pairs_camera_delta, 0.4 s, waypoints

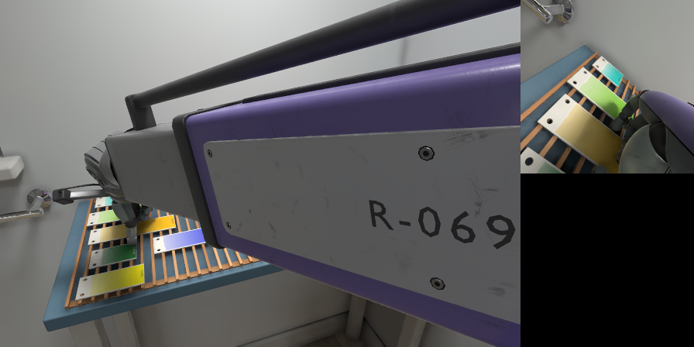R -254 115 640, 1 89 45, -33 -42 85, 25, tips 16 17 106, 16 79 105, 7 36 87, -8 31 78, -18 32 70. Base. Camera 396, -1 -89 -45

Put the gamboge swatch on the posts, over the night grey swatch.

position x=+0 y=+1 z=+1 rotation rx=+0.1 ry=+0.0 rz=+0.0 grip=-9 thumb thumb_x=+1 thumb_y=+6 thumb_z=-3 index index_x=+1 index_y=-7 index_z=+0 middle middle_x=+0 middle_y=+0 middle_z=+0 ring ring_x=+0 ring_y=+0 ring_z=+0 little little_x=+1 little_y=+0 little_z=+0 | base forward=+0 left=+0 turn_left=+0.0
